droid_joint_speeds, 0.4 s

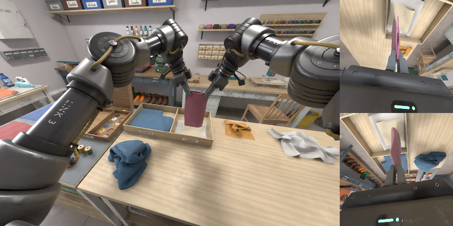R joints 119 -3 -119 37 -68 54 49, 690 -40 1200, 12 40 -91, -99 -1 -14, 6. L joints 119 -1 -117 38 -70 52 48, 689 52 1201, 13 -41 -90, 99 0 14, 6. Torso joints 736. Base. Camera 136 20 1450, 80 19 -57, 23 -97 0

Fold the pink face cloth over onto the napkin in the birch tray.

[-0.02, 0.02, 0.06, 0.05, -0.03, -0.06, 0.00, 0.93, -0.02, 0.04, 0.08, 0.06, -0.02, -0.07, 0.01, 0.93, 0.000, 0.000, 0.000, 0.000]
